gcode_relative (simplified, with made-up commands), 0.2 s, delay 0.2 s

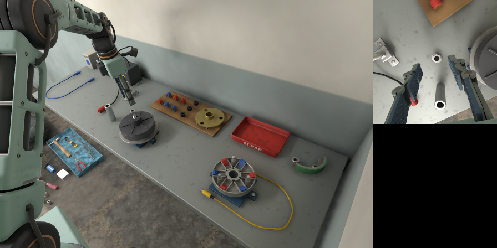R 477 428 85, 9 3 -100, -20 -98 -5, 54. Camera 164 -288 588, 47 57 -68, 71 -70 -10

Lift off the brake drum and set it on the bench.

G91 G1 X-13.0 Y-28.7 Z10.3 A-0.4 B-5.0 C5.7 S63.5
